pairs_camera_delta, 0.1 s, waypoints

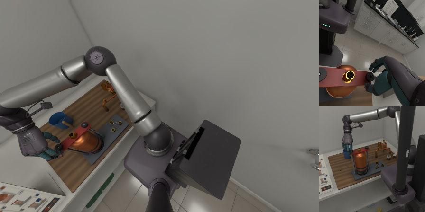R -454 184 492, -2 52 86, 48 76 -45, 41, tips 15 19 124, 24 75 125, 7 75 125, -10 40 66, -21 39 60. Base. Camera 1548, 0 -51 -86

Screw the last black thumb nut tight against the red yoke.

position x=+0 y=+1 z=+2 rotation rx=+0.6 ry=-13.9 rz=-24.6 grip=-1 thumb thumb_x=+0 thumb_y=+0 thumb_z=+0 index index_x=+0 index_y=-1 index_z=+0 middle middle_x=+0 middle_y=+0 middle_z=+0 ring ring_x=+0 ring_y=+0 ring_z=-1 little little_x=+1 little_y=+0 little_z=-1 | base forward=+0 left=+0 turn_left=+0.0
